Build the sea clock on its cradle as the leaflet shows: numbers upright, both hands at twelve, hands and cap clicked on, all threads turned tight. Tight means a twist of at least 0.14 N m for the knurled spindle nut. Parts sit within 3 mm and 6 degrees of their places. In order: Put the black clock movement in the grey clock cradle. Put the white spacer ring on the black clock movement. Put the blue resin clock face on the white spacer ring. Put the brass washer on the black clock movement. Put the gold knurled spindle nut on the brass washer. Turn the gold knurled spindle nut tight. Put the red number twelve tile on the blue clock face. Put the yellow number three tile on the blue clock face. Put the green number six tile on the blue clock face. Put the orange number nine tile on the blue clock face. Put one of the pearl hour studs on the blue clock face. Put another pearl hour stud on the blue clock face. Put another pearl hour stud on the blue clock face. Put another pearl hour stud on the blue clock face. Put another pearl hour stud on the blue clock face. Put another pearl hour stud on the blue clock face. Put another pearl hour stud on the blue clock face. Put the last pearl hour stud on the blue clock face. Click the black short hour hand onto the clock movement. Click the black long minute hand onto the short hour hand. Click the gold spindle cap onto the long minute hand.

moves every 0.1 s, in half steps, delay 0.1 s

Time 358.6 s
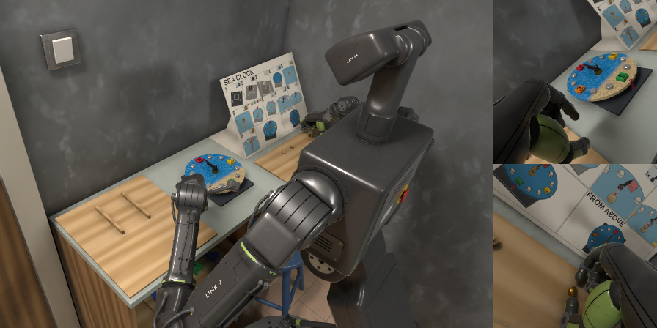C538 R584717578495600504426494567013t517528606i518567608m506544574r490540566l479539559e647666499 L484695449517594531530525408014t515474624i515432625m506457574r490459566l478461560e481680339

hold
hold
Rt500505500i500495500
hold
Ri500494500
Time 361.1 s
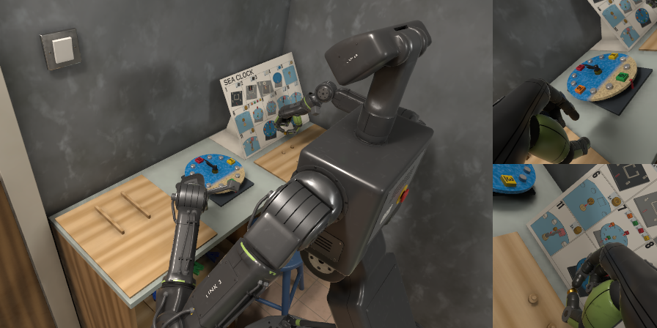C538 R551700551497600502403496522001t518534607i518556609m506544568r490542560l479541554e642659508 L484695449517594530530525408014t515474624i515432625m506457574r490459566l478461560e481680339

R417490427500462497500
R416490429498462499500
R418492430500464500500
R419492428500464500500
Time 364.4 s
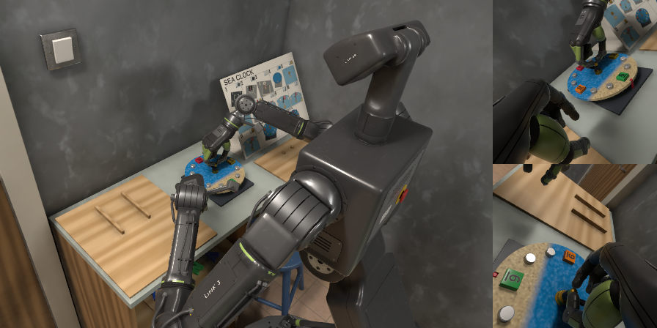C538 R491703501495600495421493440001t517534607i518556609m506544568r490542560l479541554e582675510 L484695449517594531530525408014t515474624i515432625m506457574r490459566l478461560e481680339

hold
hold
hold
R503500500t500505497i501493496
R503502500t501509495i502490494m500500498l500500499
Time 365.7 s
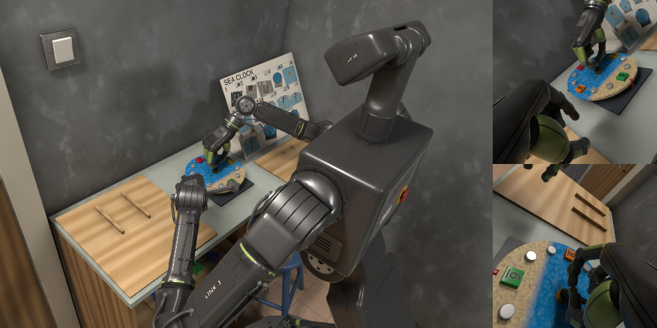C538 R491704502494600495420492440000t515535605i525554608m506545563r490543556l478542551e582675509 L484695449517594531530525408014t515474624i515432625m506457574r490459566l478461560e481680339

hold
Rt505508497i495490493
hold
R503504500t503508497i496492496
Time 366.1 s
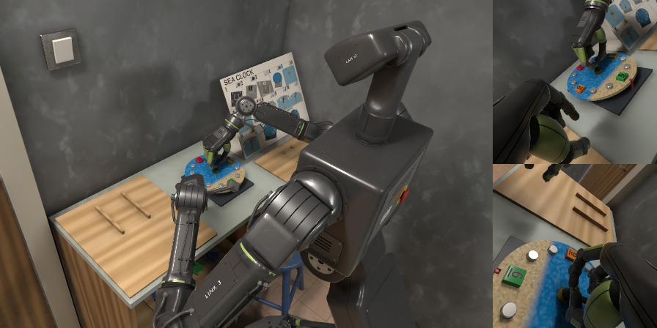C538 R492705501495600494421493440000t515536605i522554607m506545563r490543556l478542551e582675509 L484695449517594531530525408014t515474624i515432625m506457574r490459566l478461560e481680339

R501500508
R500496510
R500494510
hold
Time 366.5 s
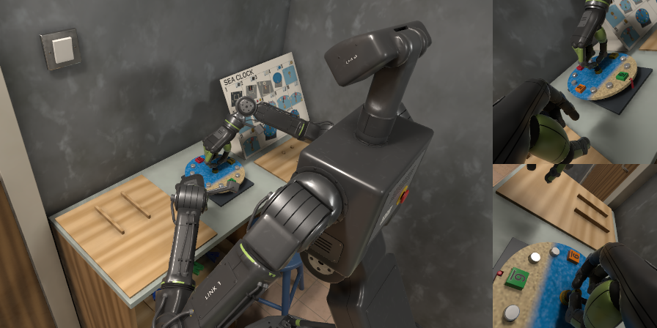C538 R492704501495600495421493439000t515535606i519554608m506545563r490543556l478542551e582675509 L484695448517594531530525408014t515474624i515432625m506457574r490459566l478461560e481680339

R501494508
Ri502490494
hold
Rt502507496i501492495
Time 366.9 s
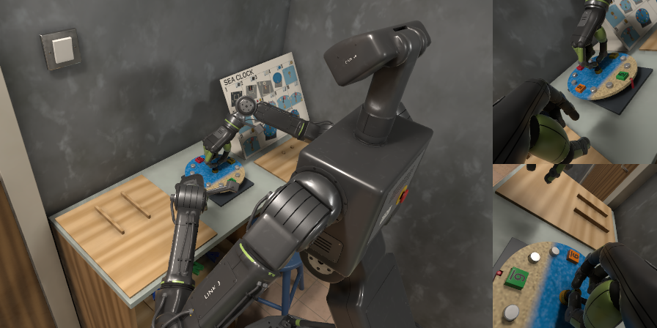C538 R492704501495600495421493439000t516535606i520554608m506545563r490543556l478542551e582675509 L484695449517594531530525408014t515474624i515432625m506457574r490459566l478461560e481680339

R502496504t500502499i499497499
R503498503t499499500i499501500
R503498503t500497500i500503500
R504494501t500494500i499506500
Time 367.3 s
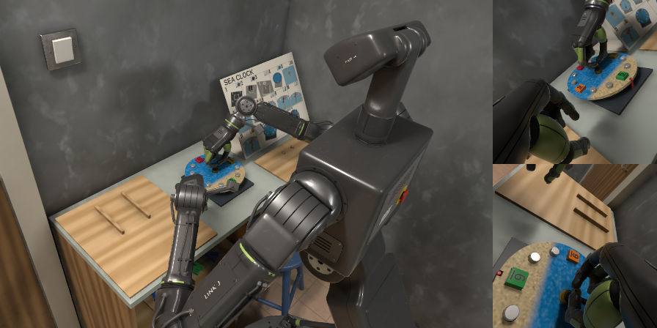C538 R492704501495600495421493440000t515535606i519555608m506545563r490543556l478542551e583675509 L484695449517594531530525408014t515474624i515432625m506457574r490459566l478461560e481680339

R504476501t501491500i498515499m500499505r500499502l501498502
R503456500t501494500i498515499m500498507r500498506l500499503
R512438502499502502500t501497500i498512498m500498508r500499505l500498506
R526432506500506500500i499506498m500500506r500499503
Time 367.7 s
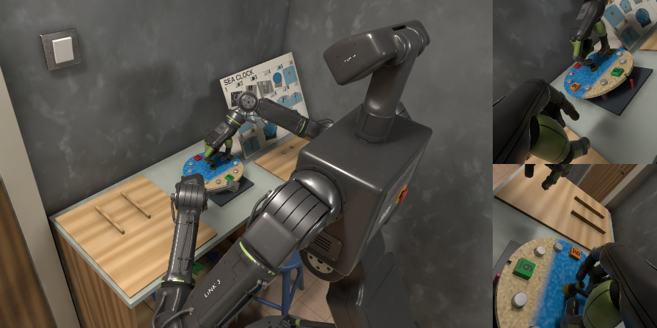C538 R493699501495600495420493440015t516526606i517570608m506543569r490541560l478540554e583674511 L484695449517594531530525408014t515474624i515432625m506457574r490459566l478461560e481680339

R544444513501518498500t501500500m500501504r500500502l500500503
R557462518501528498500i500498498r500500502l501500502
R563474521503532497500i500496499
R565476522501534496500i500495499r500500502
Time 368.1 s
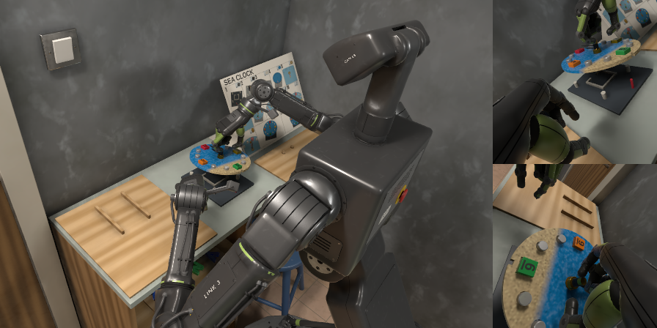C538 R502689505496600497412495453017t517526606i517573607m506544574r490541563l478540558e591671514 L484695449517594531530525408014t515474624i515432625m506457574r490459566l478461560e481680339

R565478522501534496500i500496500l500500501e564496504
R563478521501534496500i500496499r500500502e563494502
R562478519503532497500i500496499r500499501
R562478519503532497500r500499501
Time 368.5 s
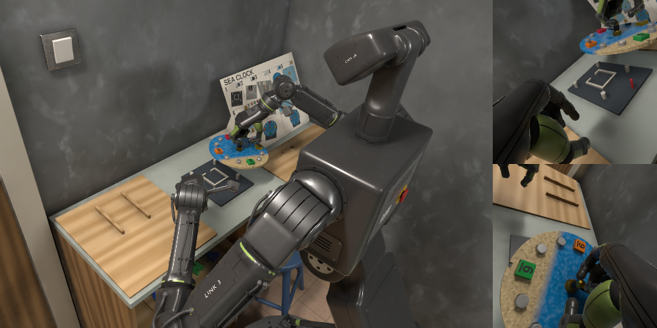C538 R516685510498600499403498477015t517526606i517569608m506544574r490541565l479539559e606670515 L484695449517594531530525408014t515474624i515432625m506457574r490459566l478461560e481680339

R554480516503528497500i500497499
R541484513501522498500
R521490506501512498500
R507494501
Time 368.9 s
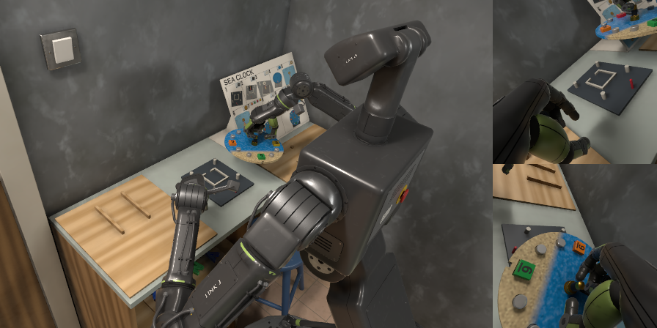C538 R527682513500600500400500496014t517526606i517567608m506544574r490540566l479539559e618666516 L484695449517594531530525408014t515474624i515432625m506457574r490459566l478461560e481680339

hold
hold
hold
hold
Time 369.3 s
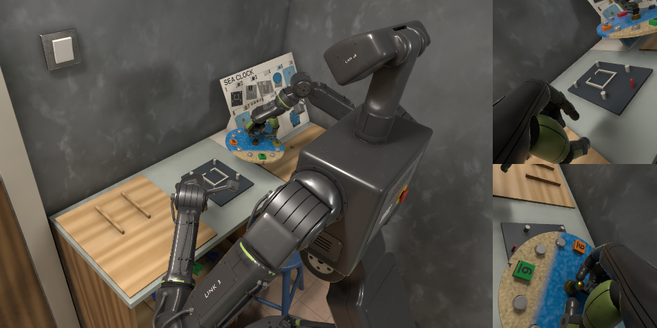C538 R527682513500600500400500496014t517526606i517567608m506544574r490540566l479539559e618666516 L484695449517594531530525408014t515474624i515432625m506457574r490459566l478461560e481680339

hold
hold
hold
hold
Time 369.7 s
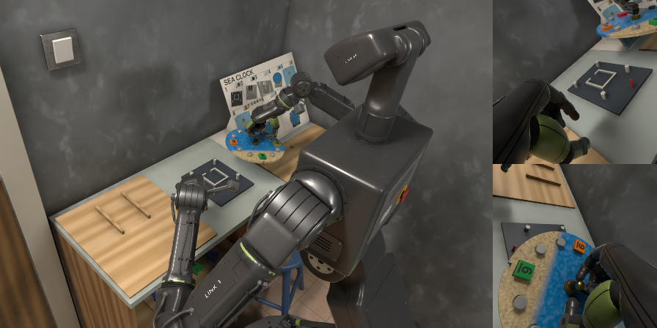C538 R527682513500600500400500496014t517526606i517567608m506544574r490540566l479539559e618666516 L484695449517594531530525408014t515474624i515432625m506457574r490459566l478461560e481680339

hold
hold
R500494497500498500500
R497492495
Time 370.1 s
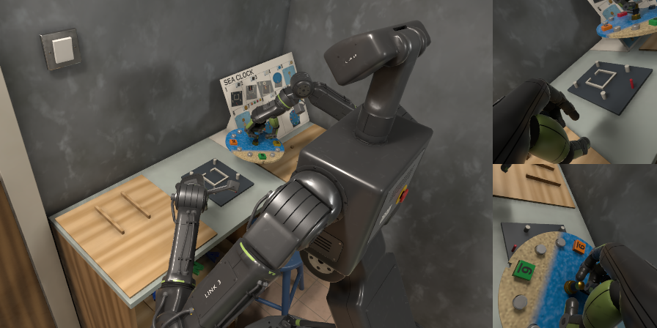C538 R527682513500600500400500496014t517526606i517567608m506544574r490540566l479539559e618666516 L484695449517594531530525408014t515474624i515432625m506457574r490459566l478461560e481680339

R492494494500496500500
R489496494500494500500
R485498493501492498500
R482498490503490500500i500499499
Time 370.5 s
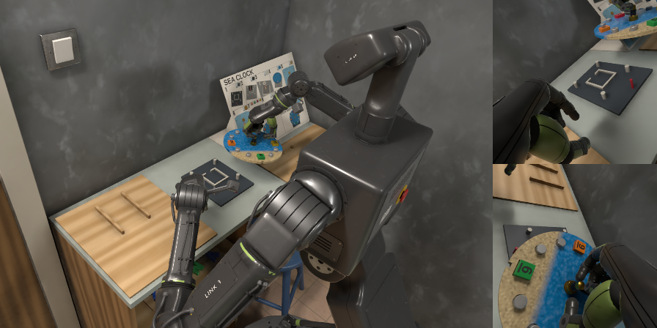C538 R525682513501600500400501492014t517526606i517567608m506544574r490540566l479539559e616666516 L484695449517594531530525408014t515474624i515432625m506457574r490459566l478461560e481680339

R478500489503488500500
R476502488501488498500
R472504487501486498500
R470506486503484500500
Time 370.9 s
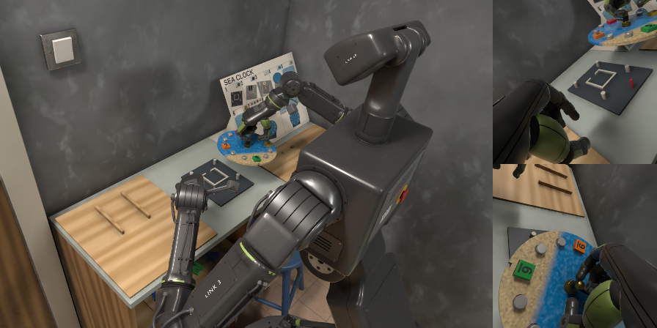C538 R520683511502600501401503483014t517526606i517568608m506544574r490540566l479539559e610667517 L484695449517594531530525408014t515474624i515432625m506457574r490459566l478461560e481680339

R469506485504482498500
R467508486503482497500
R466508485501482498500
R466510485503482500500
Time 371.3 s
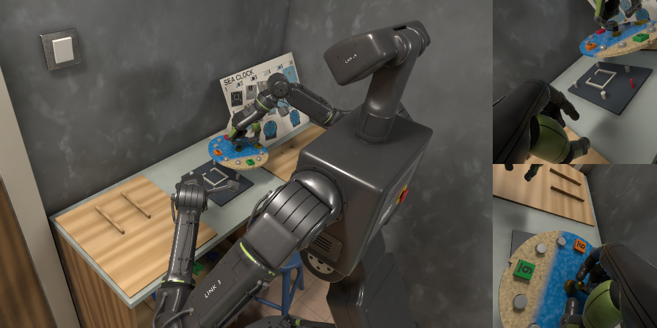C538 R512686508504600504405505470014t517526606i517568608m506544574r490540566l479539559e601668517 L484695449517594531530525408014t515474624i515432625m506457574r490459566l478461560e481680339

R466510485503482500500
R466512485503482500500
R469512485503484500500i500499498
R470510486501484498500
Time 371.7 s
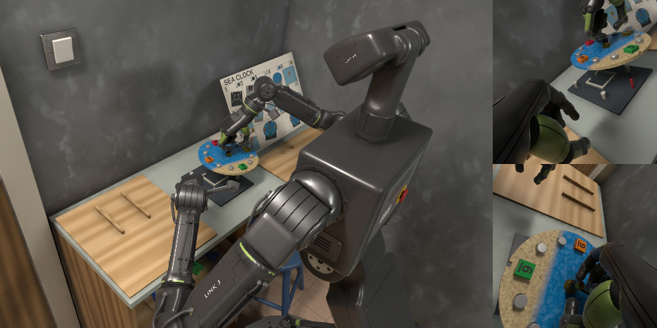C538 R505689505505600506410507458014t517526606i517568608m506544574r490540566l479539559e592669516 L484695449517594531530525408014t515474624i515432625m506457574r490459566l478461560e481680339

R472510487501484498500i500498498
R475510490503486500500
R479510491503488500500
R482508490503490500500
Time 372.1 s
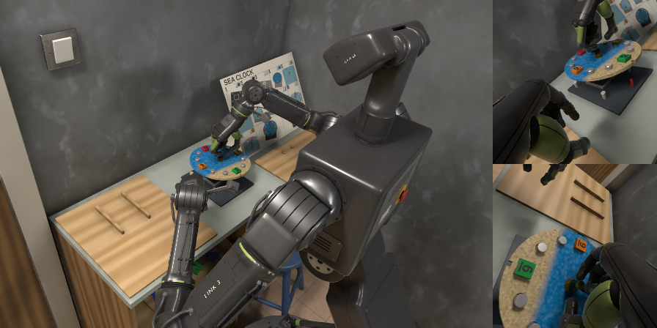C538 R498693503506600508415509448014t517526606i517568608m506544574r490540566l479539559e585669515 L484695449517594531530525408014t515474624i515432625m506457574r490459566l478461560e481680339

R485506490501492498500
R488504493500494500500
R493504496500496500500
R497504497500496500500
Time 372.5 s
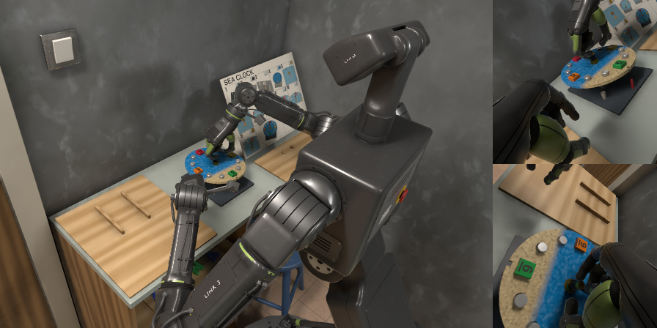C538 R495695502507599509418511443014t517526606i517568608m506544574r490540566l479539559e580669513 L484695449517594531530525408014t515474624i515432625m506457574r490459566l478461560e481680339

hold
Ri500497498
hold
hold
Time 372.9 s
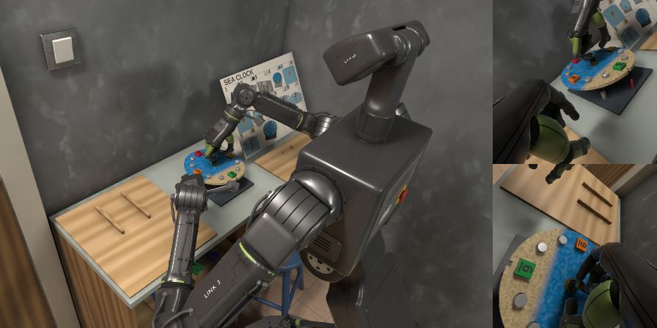C538 R495696502507599509419511442014t517526606i517567608m506544574r490540566l479539559e579669513 L484695449517594531530525408014t515474624i515432625m506457574r490459566l478461560e481680339

hold
hold
hold
R501496498i500498499
